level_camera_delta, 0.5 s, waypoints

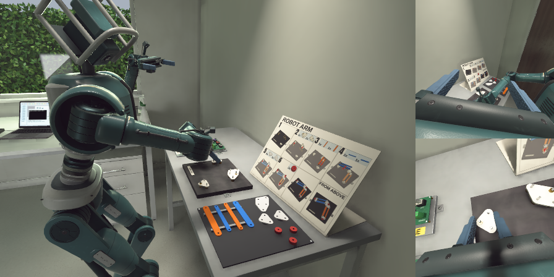R 50 486 1007, 64 74 20, 30 -1 -95, 39. L -207 69 1131, 80 7 -60, -60 12 -79, 110. Base. Camera 523, 1 36 93, 100 -2 0

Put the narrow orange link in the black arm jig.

R500503501500500501515 L501500501500500500500 B500500500
